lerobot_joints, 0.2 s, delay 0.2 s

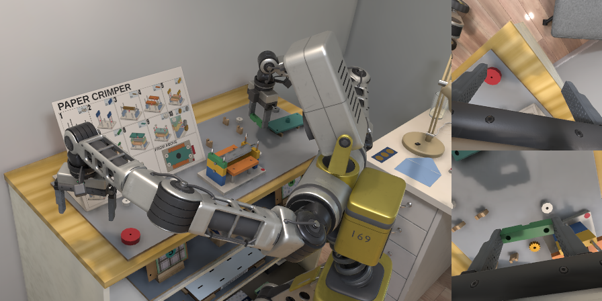R joints 124 76 -114 106 -80 96 -28, 389 -385 133, 1 0 -100, -84 55 -1, 71. L joints 121 40 -123 66 -64 89 -51, 539 324 169, 0 0 -100, 94 34 0, 110. Torso joints 327. Base. Camera -96 1053 1016, 31 -77 -56, -89 -44 10
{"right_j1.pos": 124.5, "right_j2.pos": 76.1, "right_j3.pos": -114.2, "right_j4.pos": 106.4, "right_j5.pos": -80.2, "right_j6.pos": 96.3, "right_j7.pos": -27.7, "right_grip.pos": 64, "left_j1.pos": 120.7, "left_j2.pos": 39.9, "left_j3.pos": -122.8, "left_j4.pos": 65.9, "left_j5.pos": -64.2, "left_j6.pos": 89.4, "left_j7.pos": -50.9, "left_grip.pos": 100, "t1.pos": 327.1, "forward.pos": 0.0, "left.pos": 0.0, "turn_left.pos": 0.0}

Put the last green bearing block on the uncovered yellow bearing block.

{"right_j1.pos": 125.7, "right_j2.pos": 68.8, "right_j3.pos": -109.1, "right_j4.pos": 116.3, "right_j5.pos": -72.4, "right_j6.pos": 97.2, "right_j7.pos": -21.3, "right_grip.pos": 55, "left_j1.pos": 120.6, "left_j2.pos": 40.0, "left_j3.pos": -122.8, "left_j4.pos": 65.9, "left_j5.pos": -64.2, "left_j6.pos": 89.4, "left_j7.pos": -50.9, "left_grip.pos": 100, "t1.pos": 327.7, "forward.pos": -0.1, "left.pos": 0.0, "turn_left.pos": 0.0}
